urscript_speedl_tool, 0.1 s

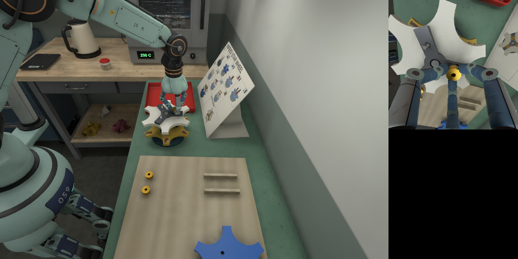R -61 483 617, 0 100 -1, 98 0 -19, 21, tips 0 -18 145, 16 9 145, -17 8 146. Base. Camera 631, 2 70 72, 100 -3 0

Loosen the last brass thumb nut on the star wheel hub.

speedl(in_tool([0.000, 0.000, 0.000, -0.07, -0.02, -2.10]), a=5)
rq_move(244)
set_thumb([0.000, 0.000, 0.000])
set_index([0.000, 0.000, 0.000])
set_middle([0.000, 0.000, 0.000])
set_base([0.000, 0.000, 0.00])
